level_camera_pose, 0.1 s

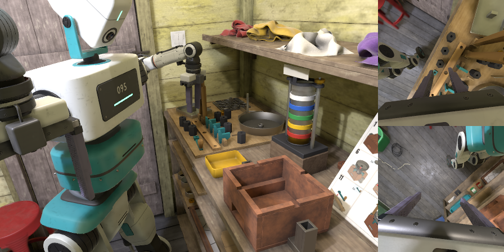R -232 266 317, 0 100 0, 61 0 79, 128. L -9 417 1169, -6 100 4, 60 0 80, 48. Base. Camera 1403, -3 40 92, 100 7 0
R442567329500600500561500579128 L498604542494600504560500580048 B500500500

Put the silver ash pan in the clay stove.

L495605556494600506564499577048
